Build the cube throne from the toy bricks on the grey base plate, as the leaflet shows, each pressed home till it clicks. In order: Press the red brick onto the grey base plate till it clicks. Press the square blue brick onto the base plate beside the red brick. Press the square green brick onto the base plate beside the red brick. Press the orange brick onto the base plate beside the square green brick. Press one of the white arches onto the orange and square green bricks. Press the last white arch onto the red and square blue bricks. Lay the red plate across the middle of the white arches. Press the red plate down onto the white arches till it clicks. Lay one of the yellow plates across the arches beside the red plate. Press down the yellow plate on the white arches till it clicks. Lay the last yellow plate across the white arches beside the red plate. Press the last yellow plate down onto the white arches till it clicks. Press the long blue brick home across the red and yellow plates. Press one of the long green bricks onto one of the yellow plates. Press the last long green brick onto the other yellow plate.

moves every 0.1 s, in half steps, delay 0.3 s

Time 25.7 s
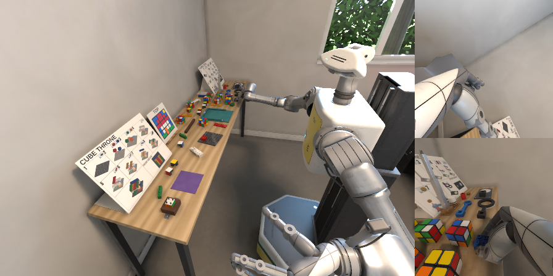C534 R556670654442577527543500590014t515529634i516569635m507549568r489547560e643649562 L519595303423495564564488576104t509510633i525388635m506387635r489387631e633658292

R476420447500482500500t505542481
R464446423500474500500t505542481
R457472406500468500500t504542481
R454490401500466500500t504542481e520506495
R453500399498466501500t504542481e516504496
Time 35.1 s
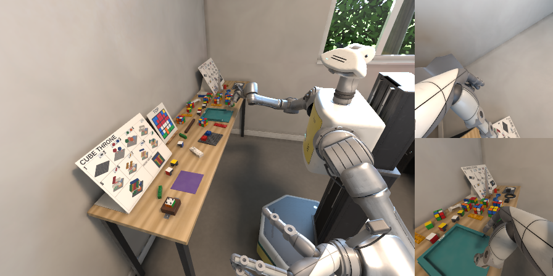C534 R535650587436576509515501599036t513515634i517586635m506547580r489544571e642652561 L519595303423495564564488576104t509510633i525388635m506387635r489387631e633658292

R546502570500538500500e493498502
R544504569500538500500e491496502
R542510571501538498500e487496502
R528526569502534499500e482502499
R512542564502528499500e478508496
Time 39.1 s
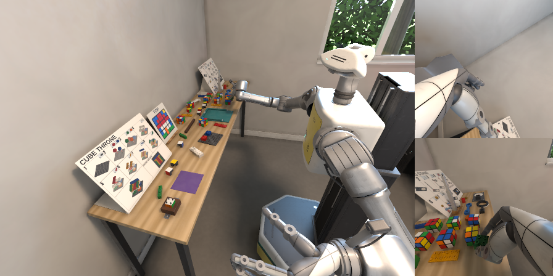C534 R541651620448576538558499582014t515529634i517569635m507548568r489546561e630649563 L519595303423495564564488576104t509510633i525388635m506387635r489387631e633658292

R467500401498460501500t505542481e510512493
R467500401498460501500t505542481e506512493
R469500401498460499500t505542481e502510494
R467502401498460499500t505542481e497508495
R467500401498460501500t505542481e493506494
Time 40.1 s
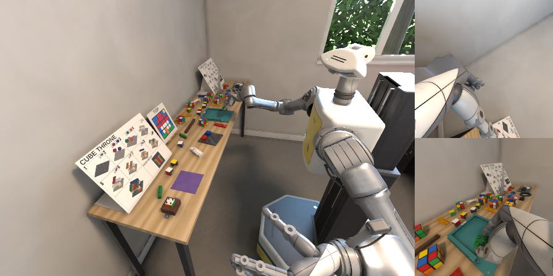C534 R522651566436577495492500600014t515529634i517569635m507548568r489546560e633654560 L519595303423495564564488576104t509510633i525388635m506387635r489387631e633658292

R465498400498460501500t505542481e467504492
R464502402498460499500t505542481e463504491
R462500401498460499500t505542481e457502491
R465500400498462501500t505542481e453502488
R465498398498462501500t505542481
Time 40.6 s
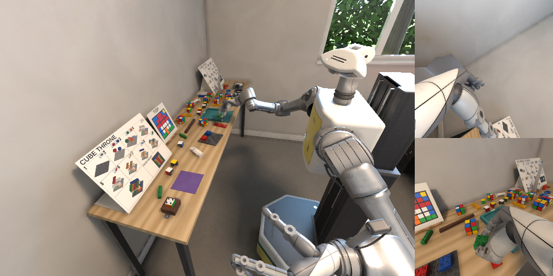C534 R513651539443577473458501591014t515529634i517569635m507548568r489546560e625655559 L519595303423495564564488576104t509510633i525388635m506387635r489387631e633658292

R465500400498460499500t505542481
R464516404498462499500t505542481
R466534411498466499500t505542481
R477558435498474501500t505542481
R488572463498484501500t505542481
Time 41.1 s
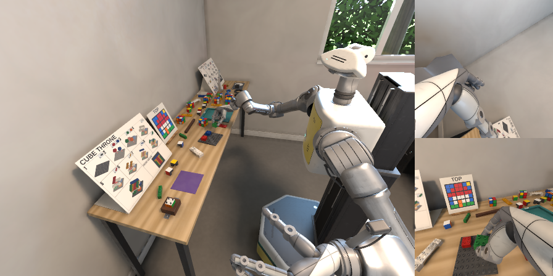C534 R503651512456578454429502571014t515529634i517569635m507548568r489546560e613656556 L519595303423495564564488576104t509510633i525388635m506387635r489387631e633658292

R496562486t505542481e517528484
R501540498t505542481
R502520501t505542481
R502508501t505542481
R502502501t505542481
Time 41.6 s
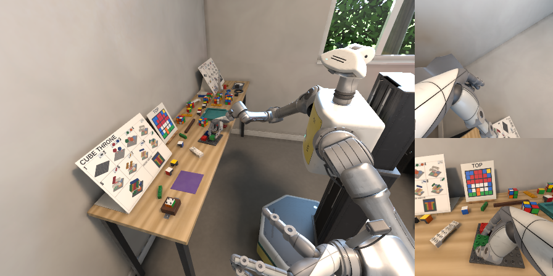C534 R499666499465577447419502558014t515529634i517569635m507548568r489546560e610662549 L519595303423495564564488576104t509510633i525388635m506387635r489387631e633658292

Rt505542482
R502500501t505542482
Rt505542481
Rt505542481
Rt505542481
Rt505542481
Rt505542481
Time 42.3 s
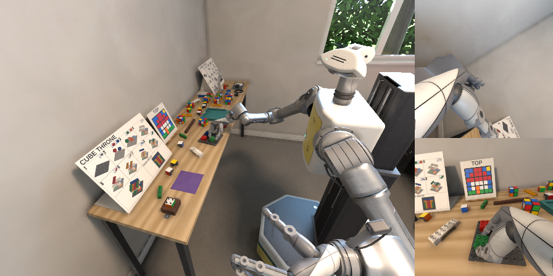C534 R499668499464577447419502558014t515529634i517569635m507548568r489546560e611664549 L519595303423495564564488576104t509510633i525388635m506387635r489387631e633658292

Rt505542482
R502500501500496500500t504542482
R502500501501492502500t504542481
R499500502501490502500t504542481
R501500502499490502500t504542481
R501500502499490502500t504542482
R504500501501492502500t504542482
R502500501502494501500t504542481
Rt504542481
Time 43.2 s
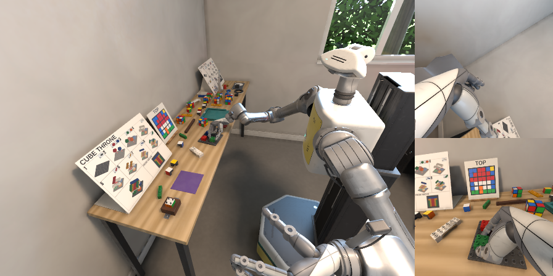C534 R499668499467577445415501553014t515529634i517569635m507548568r489546560e612662550 L519595303423495564564488576104t509510633i525388635m506387635r489387631e633658292

R500502500t504542481
R499506502t504542482
R501510502t504542482
R502510501t504542481
R502514501t504542481
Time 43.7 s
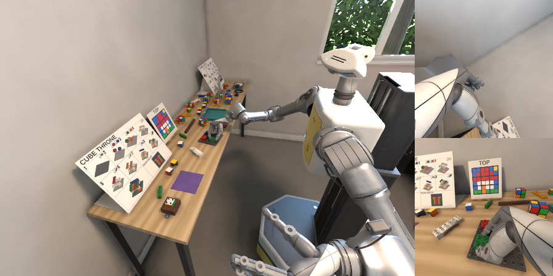C534 R499669499469577445413500549014t515529634i517569635m507548568r489546560e612661551 L519595303423495564564488576104t509510633i525388635m506387635r489387631e633658292

R502518501t504542482
R502516501t504542482
Rt504542482i508457477
R502508501t504541482
R502502501t504541482
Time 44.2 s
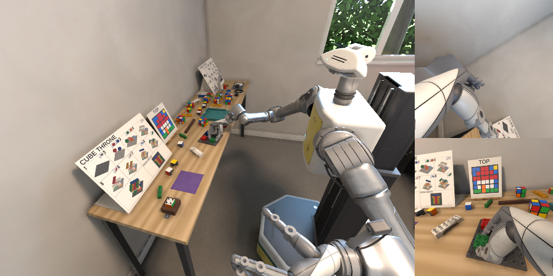C534 R499671499469577444413500549014t515529634i517569635m507548568r489546560e613662551 L519595303423495564564488576104t509510633i525388635m506387635r489387631e633658292

R502502501t504541481
R502502501t504541481
Rt504542482
Rt504541482
Rt503532488i506466484
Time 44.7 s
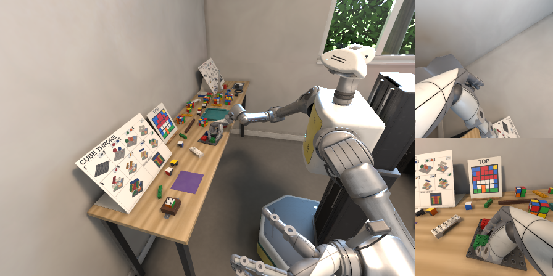C534 R499671499469577445413500549014t515529634i517569635m507548568r489546560e613662551 L519595303423495564564488576104t509510633i525388635m506387635r489387631e633658292

R502500501t501511497i502488496
Rt500500499i500501500
Rt500500499
R502496501t500500501i500501500
R502486501t500500501
R502472501t500498500i501502500
R502450501t499495499i500506500m500499504r500499503
R502432501i499508500m500498507r500499506
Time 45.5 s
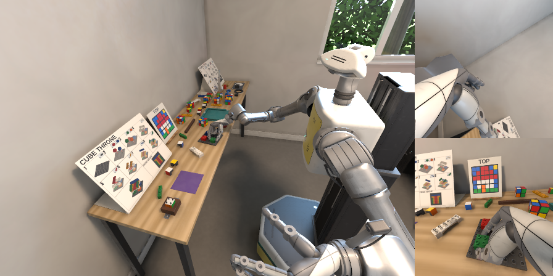C534 R499670499469577445413501549018t515526634i517572636m507548568r489546560e613662551 L519595303423495564564488576104t509510633i525388635m506387635r489387631e633658292

R502422501t500497500i499505500m500498508r500499506e474456524
R501424502t500500501m500500507r500499506
R502442501m500501505r500499505
R502464501r500499504
R502482501
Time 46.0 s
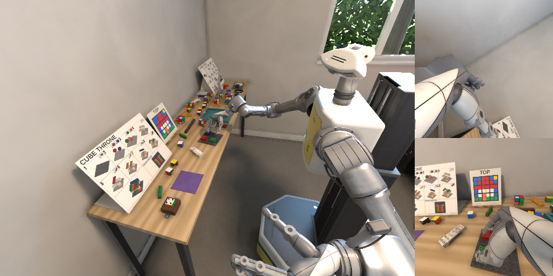C534 R499655499469577445413500549025t514521634i516580636m507546576r489545566e608655554 L519595303423495564564488576104t509510633i525388635m506387635r489387631e633658292

Rm500500501
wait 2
B501498500
B504492500
B507482501
B511472501
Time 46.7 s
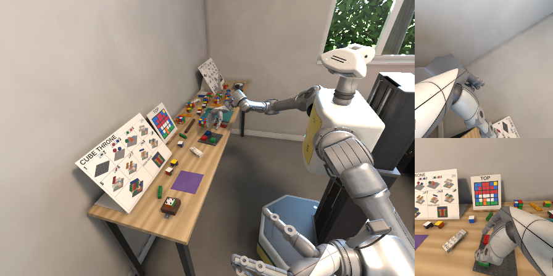C534 R499648499469577445413500549025t514522634i516580636m507547580r489544571e605650557 L519595303423495564564488576104t509510633i525388635m506387635r489387631e633658292

B515464501
B519457501
B521450502
B523445502
B525441501
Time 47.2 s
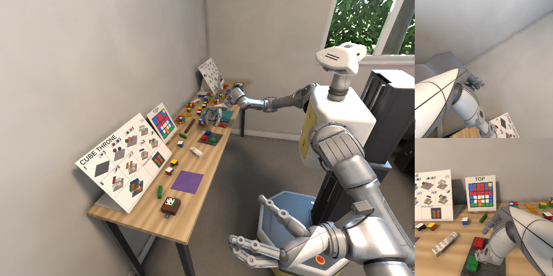C534 R498648511469577445413500549025t514522634i516580636m507547580r489544571e604650568 L518595314423495564564488576104t509510633i525388635m506387635r489387631e632658304

B526438501
B526436502
B527436502
B526438502
B525442502
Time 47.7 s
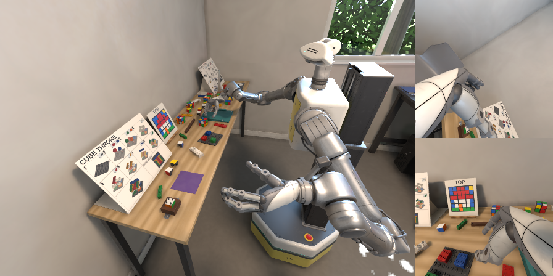C534 R495648543470577444412500548025t514522634i516580636m507547580r489544571e601650601 L516595346423495563564488576104t509510633i525388635m506387635r489387631e630658336

B523446501
B520451501
B517459501
B514467501
B511475501
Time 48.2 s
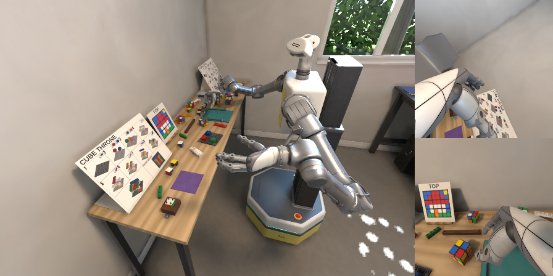C534 R491648577470577444412500548025t514522634i516580636m507547580r489544571e597650635 L514595380422495563563488577104t509510633i525388635m506387635r489387631e629658371

B507484501
hold
hold
hold
R506498508502496499500t500499500i500501500 B500500500
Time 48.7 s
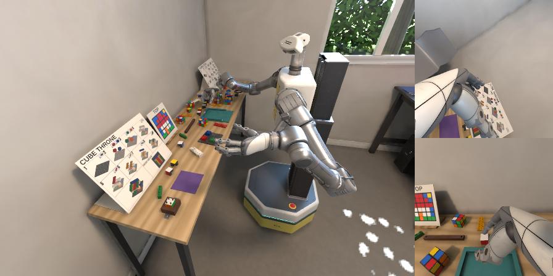C534 R489649594470577444412501547025t514522634i516580636m507547580r489544571e595650653 L513595398422495562563488577104t509510633i525388635m506387635r489387631e628658389

R512500522505492497500
R523498542512486495500
R532496555519480493500
R539494566523476494500
R544494571523474492500
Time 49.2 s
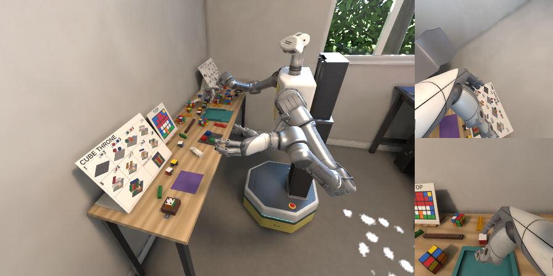C534 R490648596473579445411501545026t514522634i517581636m507547580r489544571e596648655 L513595398422495563563488577104t509510633i525388635m506387635r489387631e627658389

R544496571525474493500
R543496573524474495500
R544498571524474497500
R546496572526474497500
R546496572528474498500
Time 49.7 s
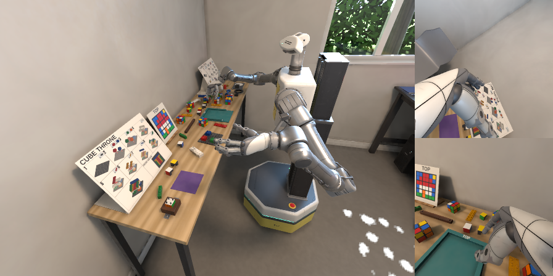C534 R501648613488590458403499525026t514521634i517581636m507547580r489544571e608632665 L513595398422495563563488577104t509510633i525388635m506387635r489387631e627658389

R546498572527474500500
R546498570525474501500
R546498570525474501500
R546498572526472503500
R548498570526472505500
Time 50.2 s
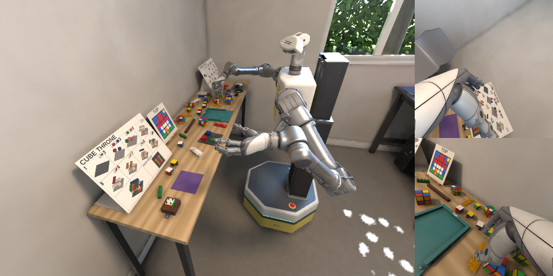C534 R513648633498598479400498500026t514521634i517581636m507547580r489544571e623617671 L513595398422495563563488577104t509510633i525388635m506387635r489387631e627658389

R548498570526474505500
R548500570525474507500
R548502572524474509500
R548506572524474509500
R544518565522476509500
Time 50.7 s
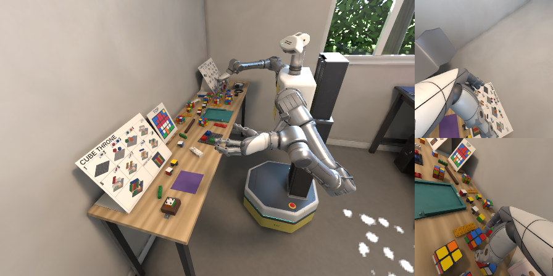C534 R525648653497600502403497475026t514521634i517581636m507547580r489544571e638603671 L513595398422495563563488577104t509510633i525388635m506387635r489387631e627658389

R538534555519480508500
R523536534511488505500
R508530515
R501518502
hold
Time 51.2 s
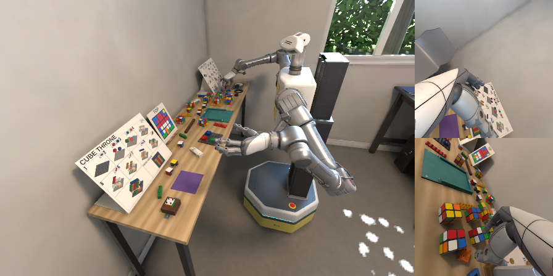C534 R536653672486597520412497453026t514521634i517581636m507547580r489544571e650590668 L513595398422495563563488577104t509510633i525388635m506387635r489387631e627658389

R501498498
hold
hold
R500512500500496500500
R501526504500492500500
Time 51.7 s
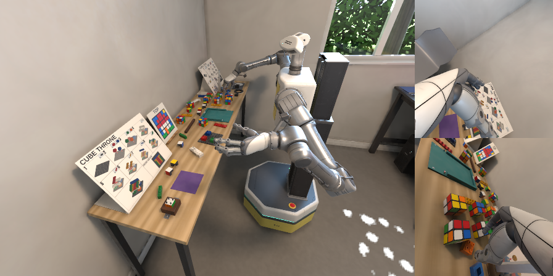C534 R537657674485596521412497452026t514521634i517581636m507547580r489544571e651592668 L513595398422495563563488577104t509510633i525388635m506387635r489387631e627658389

R500548506500490500500
R500560506500490500500
R501554504
R501536502500496500500
R501516498
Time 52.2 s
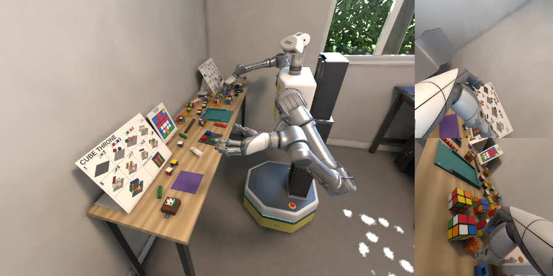C534 R537665675484597520415497447026t514521634i517581636m507547580r489544571e650599669 L513595398422495563563488577104t509510633i525388635m506387635r489387631e627658389

R501504498
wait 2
Rt501503500i500498500
Rt501506500i500494500
hold
Rt501505500i500494500
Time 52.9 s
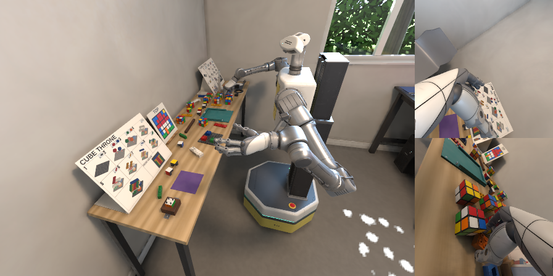C534 R537672675483597520417497445026t514521634i517581636m507547580r489544571e649607669 L513595398422495563563488577104t509510633i525388635m506387635r489387631e627658389

Rt501505500i500494500
Rt501505500i500494500
Rt501507498i501492498
Rt502524492i503476491m500500497r500500498
Rt504538483i506462482r500500497
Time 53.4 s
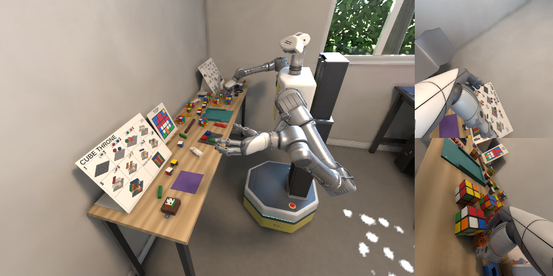C534 R537672675483597520417497445016t515528635i517573636m507547580r489544571e649607669 L513595398422495563563488577104t509510633i525388635m506387635r489387631e627658389

Rt505543480i507459479m500500496r500500497
Rt505543480i508459479m500500497r500500497
Rt505542481m500500497r500500497
Rt505542481m500500497r500500497
Rt505542480i508458479m500500497r500501497
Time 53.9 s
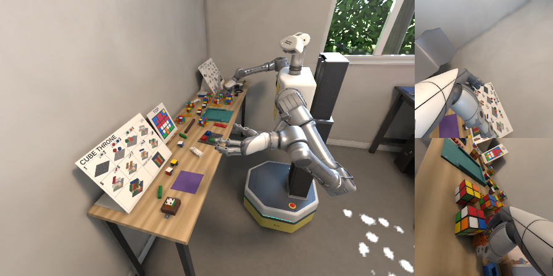C534 R537672675483597520417497445012t515531634i518571635m507547576r489544568e649607669 L513595398422495563563488577104t509510633i525388635m506387635r489387631e627658389

Rt505542480m500500497r500501497
R502496499t505542480m500500497r500501497
R502484499t505542480m500500497
R501468498t505541481m500501497r500501498
R499442498t504541481
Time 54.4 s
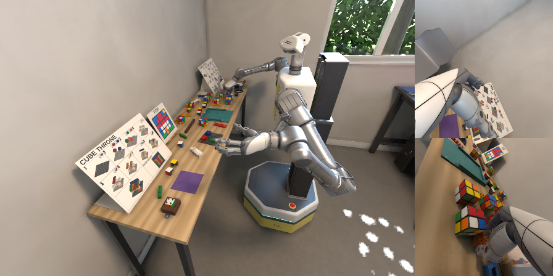C534 R537672675483597520417497445012t515531634i516572635m507547571r489545563e649607669 L513595398422495563563488577104t509510633i525388635m506387635r489387631e627658389

R496420491498500499500t504541481m500501499r499501499
R482414470495496496500t504541481
R466426444490494493500t504541481
R451456425486492490500t504541481
R442482414484490489500t504541481
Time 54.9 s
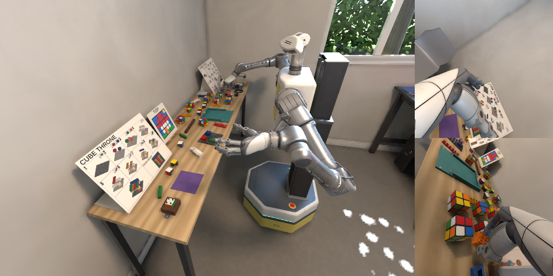C534 R536658674483597519417497445013t515531634i516572635m507548568r489546560e650599669 L513595398422495563563488577104t509510633i525388635m506387635r489387631e627658389

R439494409484490489500t504541480
R439496409484490489500t504541480
R442498408484490489500t504541481
R442498408484490489500t504541481
R441496410485490487500t504541481i508457478
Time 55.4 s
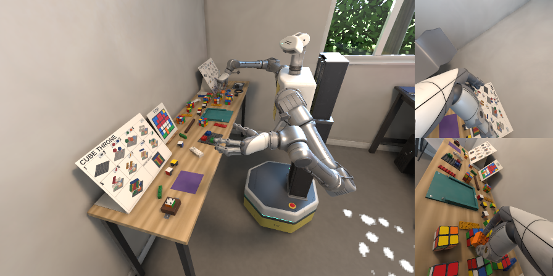C534 R522650652492600506421497438013t515531634i516572635m507548568r488546560e633608672 L513595398422495563563488577104t509510633i525388635m506387635r489387631e627658389

R441498410485490487500t504541481
R441498410487490488500t504541481
R441498410486492490500t504541481
R444498406486492490500t503541481
R451498404488490490500t503541481
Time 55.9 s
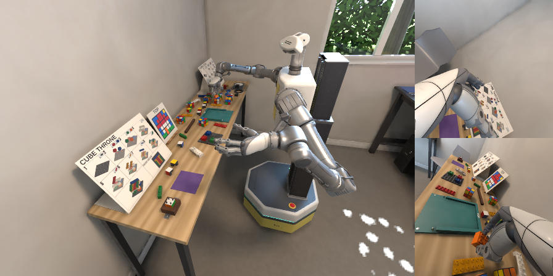C534 R506650627505600491427497432013t515531634i517572635m507548568r488546560e606619668 L513595398422495562563488577104t509510633i525388635m506387635r489387631e627658389

R465498400495490496500t503541481e427508464
R481498394500492500500t503541481
R499496391504492507500t503541481
R511498391507492512500t503541481
R519498391511492514500t503541481
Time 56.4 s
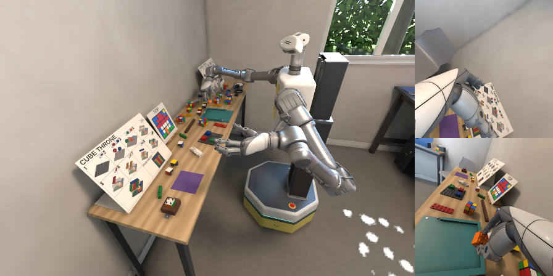C534 R493650601514598484433498426013t515531634i517572635m507548568r488546560e582624659 L513595398422495562563488577104t509510633i525388635m506387635r489387631e627658389

R524498390511492514500t503541481
R524498390510492515500t503541481
R523498392510492515500t503541481
R521498392510492515500t503541481
R521500392508492515500t503541481
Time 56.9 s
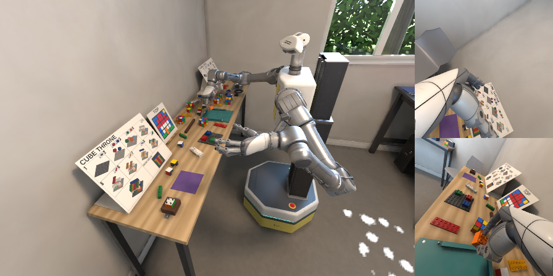C534 R496650572505600494439498421013t515531634i517572635m507548568r488546560e571627652 L513595398422495562563488577104t509510633i525388635m506387635r489387631e628658389

R523500392508492515500t503541481
R523498392508492515500t503541481
R523498392508492517500t503541481
R523502392509492517500t503541481
R522514396508492515500t503541481
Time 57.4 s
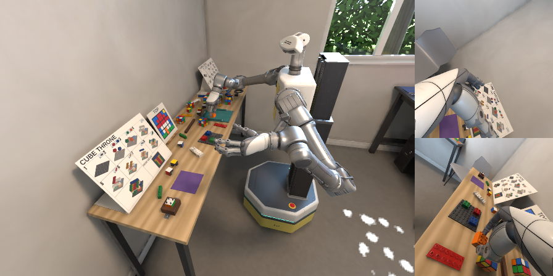C534 R501650543491600503446498416013t515531634i517572635m507548568r488546560e557630638 L513595398422495562563488577104t509510633i525388635m506387635r489387631e627658389

R520530404506492514500t503541481
R515556434505494510500t503541481
R511572464502496507500t503541481
R506560487t503541481
R502538499t503541481
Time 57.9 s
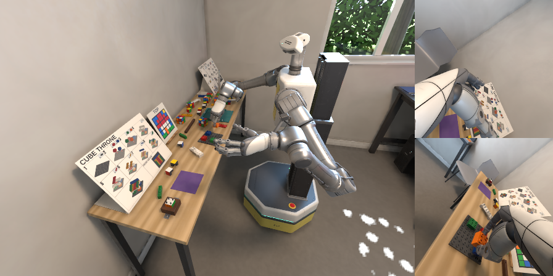C534 R505655515478597510452498412013t515531634i517572635m507548568r488546560e544633617 L513595397422495562563488577104t509510633i525388635m506387635r489387631e627658389

R501518502t503540481
R501508502t503540481
Rt503541481
Rt503541481
Rt503541481
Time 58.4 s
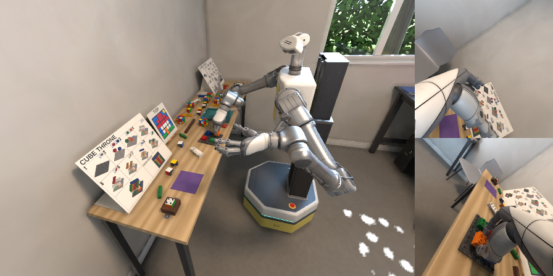C534 R506667512476596510453497412013t515531634i517572635m507548568r488546560e546642613 L513595398422495563563488577104t509510633i525388635m506387635r489387631e627658389

Rt503540481
Rt503540481
Rt503541481
Rt503541481
Rt503540481
Rt503540481
Rt503540481
Rt503541481
R503498503t503540481
Rt503540481
Rt503540481
Rt503540481
Rt503540481
R502500501t503540481
R503504503499498502500t503540481
R503506503t503540481
R501506502t503540481
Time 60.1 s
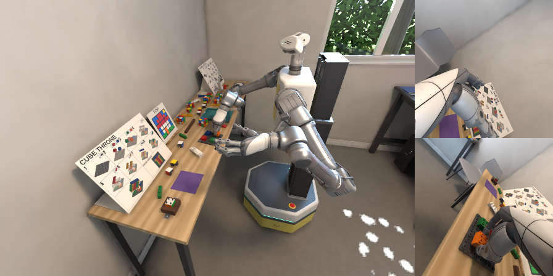C534 R506667513476597510453497412013t515531634i517572635m507548568r488546560e546642613 L513595398422495563563488577104t509510633i525388635m506387635r489387631e627658389

R500506500t503540481
R500506500t503540481
R500508500t503540481
R502510501t503540481
R504512501t503541481
